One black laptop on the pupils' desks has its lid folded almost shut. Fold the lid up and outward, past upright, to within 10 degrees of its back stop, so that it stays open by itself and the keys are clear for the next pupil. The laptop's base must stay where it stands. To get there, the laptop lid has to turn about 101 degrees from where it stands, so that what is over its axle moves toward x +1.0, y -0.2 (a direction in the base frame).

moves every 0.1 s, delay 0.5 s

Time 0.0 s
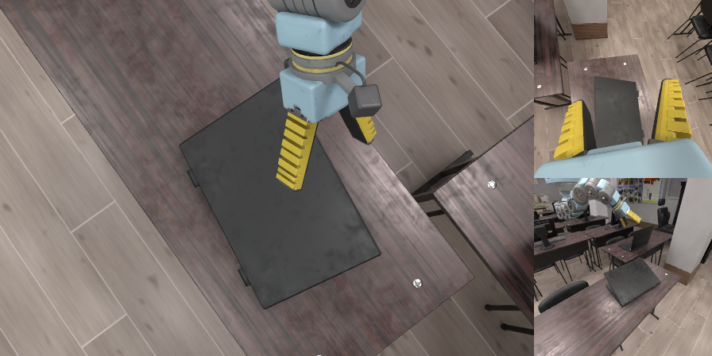C583 R520646273513574434422466447092e545620357

hold
B504500497
B514500488
B527500477
B540500467
B550501459
B557504453
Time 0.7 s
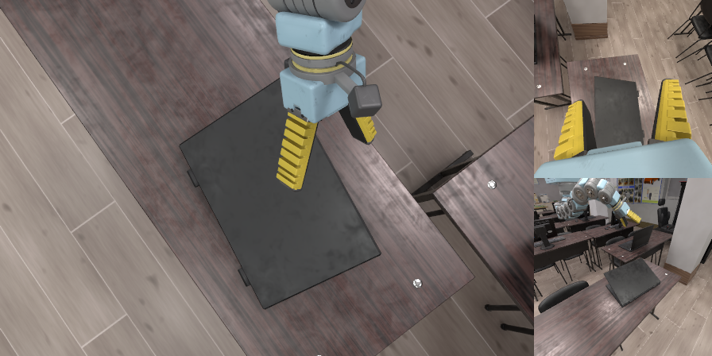C583 R520646273513574434422466447092e545620357

B560506449
B560507449
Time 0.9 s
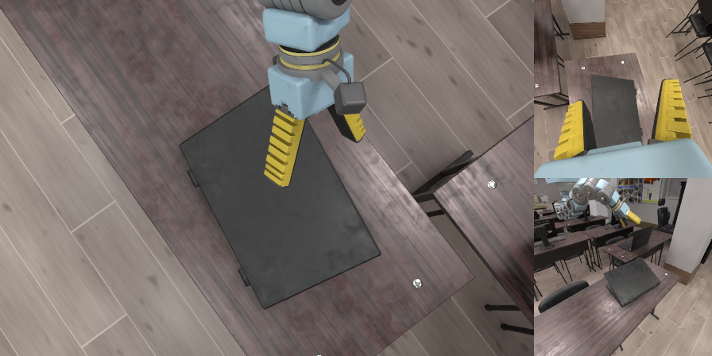C583 R517647274512574434421466448092e543620358

B557510452
B550511457
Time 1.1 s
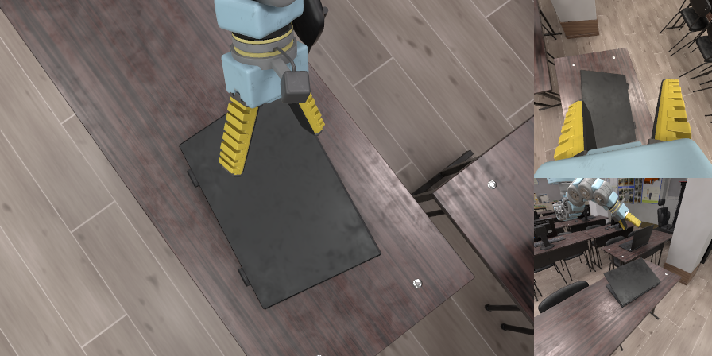C583 R503647277509574433419466452092e534620359

B541510464
B529508474
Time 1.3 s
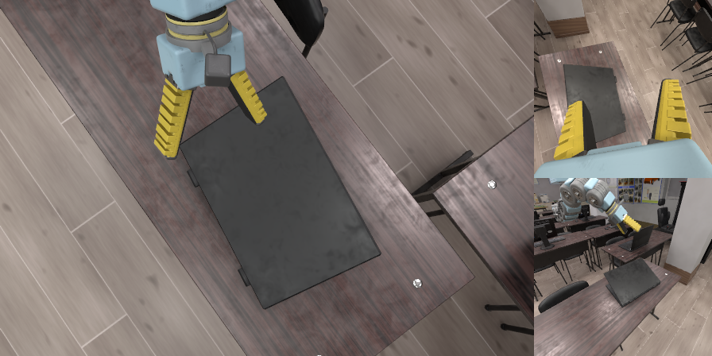C583 R480646283503574432415466460092e521620361

B516505485
hold
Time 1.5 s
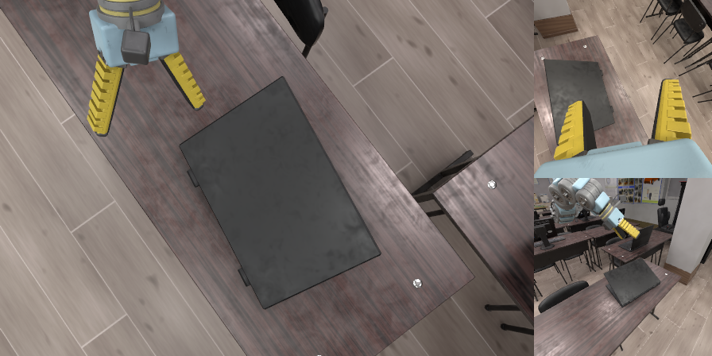C583 R460646289497574432412466467092e508620364

hold
hold
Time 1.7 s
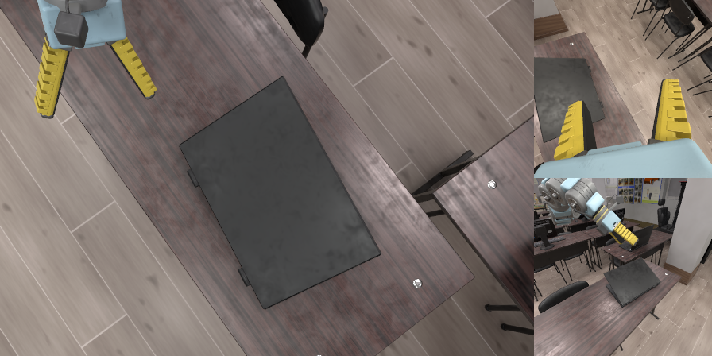C583 R446646294493574433410466472092e497620366

hold
hold
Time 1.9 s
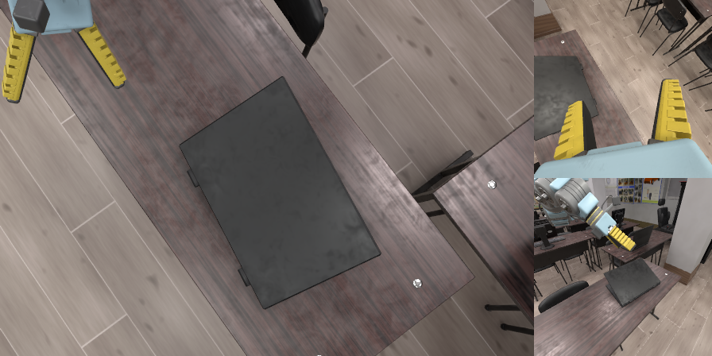C583 R439646297491574433409466475092e490620368

R496503502496497503500
R491507504492494506500
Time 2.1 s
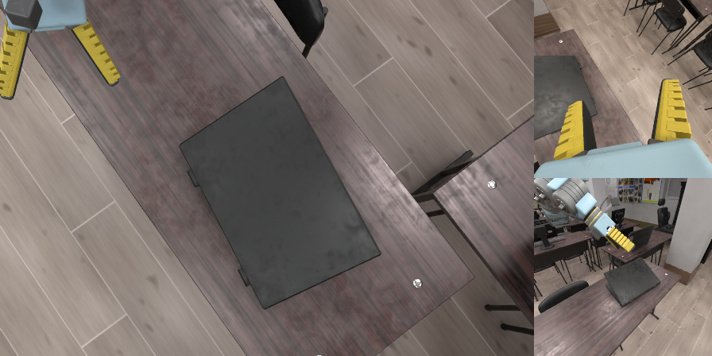C583 R438646298491574433409466476092e489620369

R488511505489492507500
R488512505488491508500
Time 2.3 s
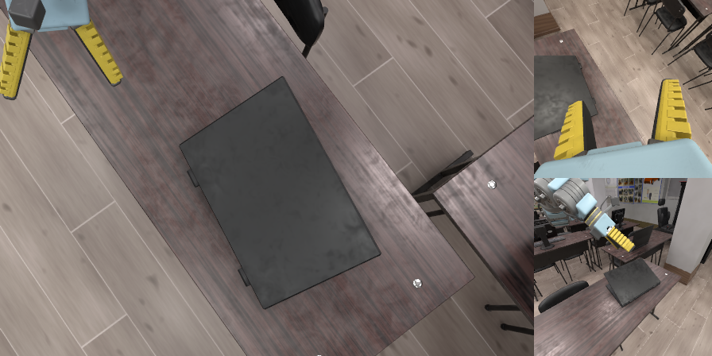C583 R438646298491574433409466476092e490620369

R489514508488491510500
R490516509487492510500
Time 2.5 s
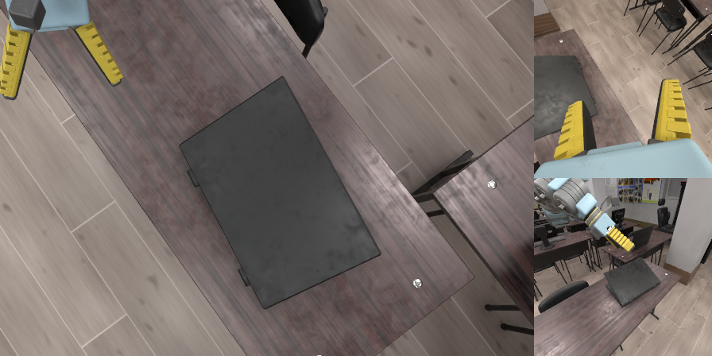C583 R438646298491573433409466475092e490620369

R493518508488492511500
R496519510489493512500
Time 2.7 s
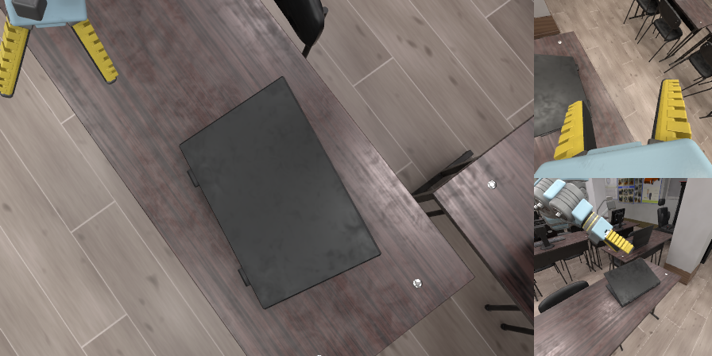C583 R436648299491569429412461474092e489624370

R500523511489493513500
R503525513490494515500
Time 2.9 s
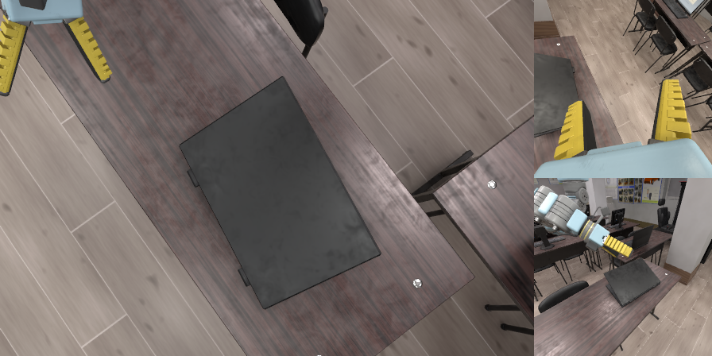C583 R433651300492560421418451471092e487631372

R506527513492495516500
R509528514493496516500
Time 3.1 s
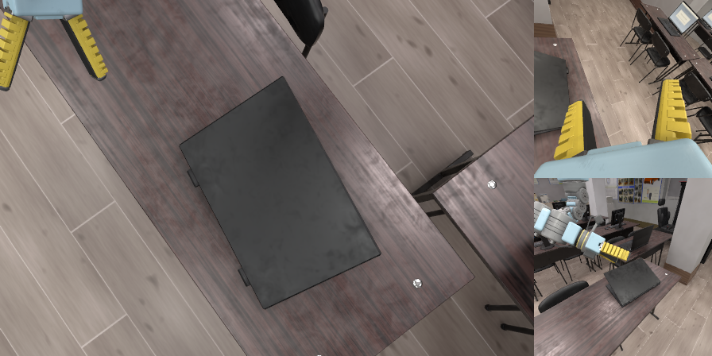C583 R431655302493551415424442471092e486639375

R510531515494496516500
R513533515496496517500
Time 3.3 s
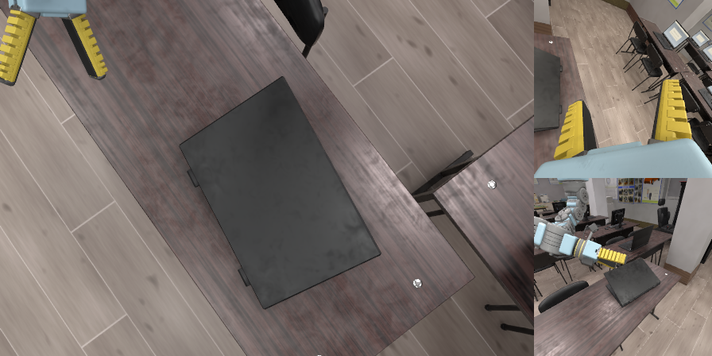C583 R430659304493544410432433473092e486647377

R515535516498497518500
R518537515499497518500
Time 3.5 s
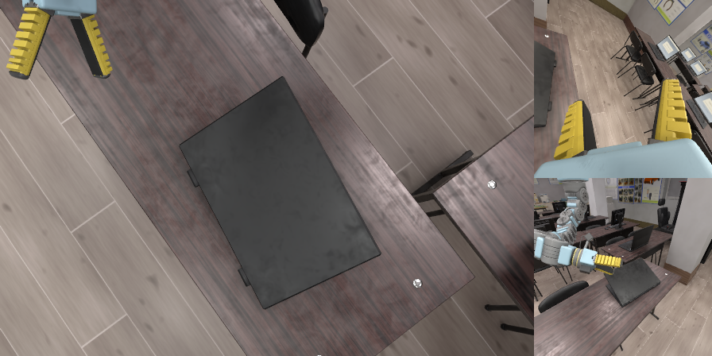C583 R431665307492536407441423475092e488656379

R521537516500497518500
R523538516501498517500
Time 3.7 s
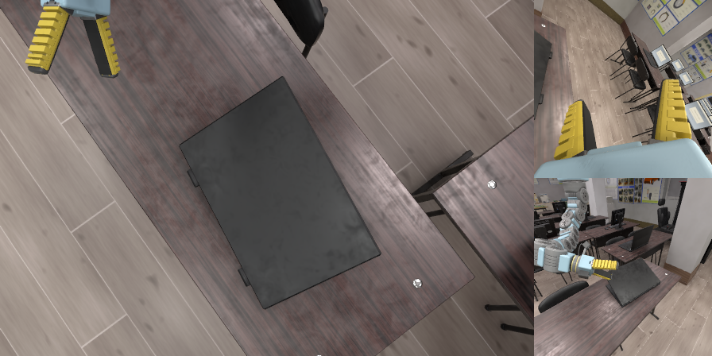C583 R433671311491531405452415477092e492666380

R525539515502498517500
R526539515504498518500
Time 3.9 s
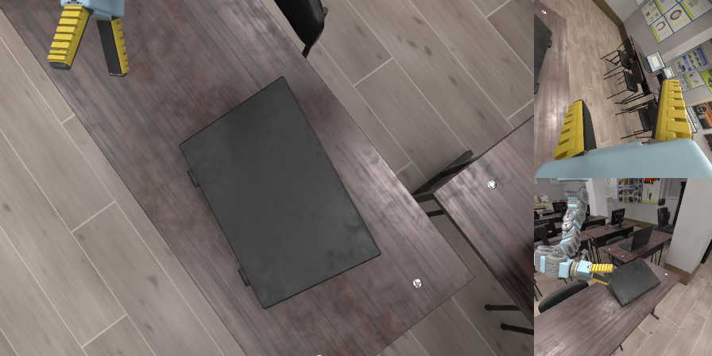C583 R436679314489527404465409478092e496675381

R527540516504498517500
R529538516505498517500
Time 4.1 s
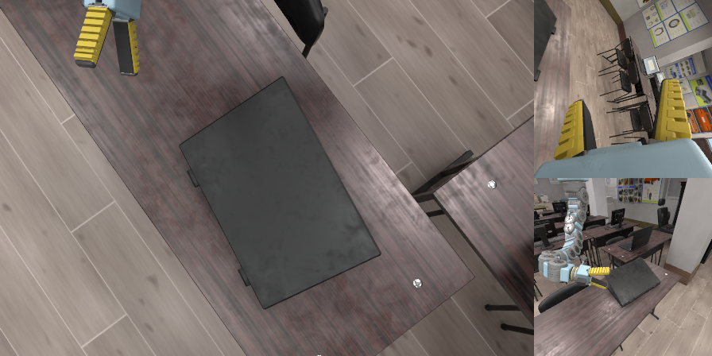C583 R440687318488525404478405478092e502684382

R530539516505497517500
R531538516506496517500
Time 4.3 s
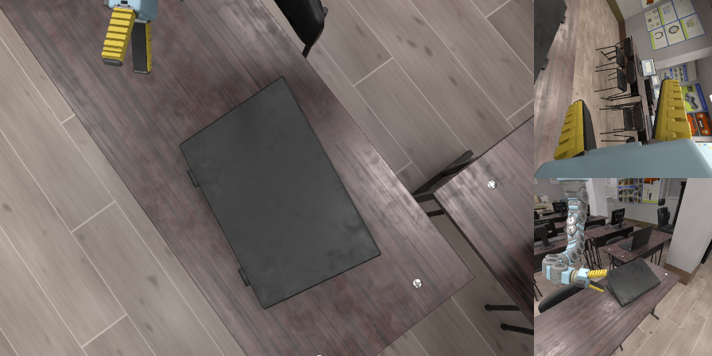C583 R446695321485524404492403477092e509692382

R533537517506496517500e536524513
R535536517506495516500e538522519
